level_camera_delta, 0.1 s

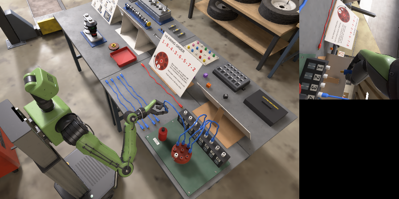R 99 1074 694, 95 29 -13, 20 -21 96, 2, tips 13 36 122, 16 61 124, 7 45 63, -10 43 56. Base. Camera 2113, 0 81 58, 100 0 0

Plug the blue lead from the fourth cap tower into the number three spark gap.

R547499504504511508498t505534482i507465481m500500500r500499501 B500500500
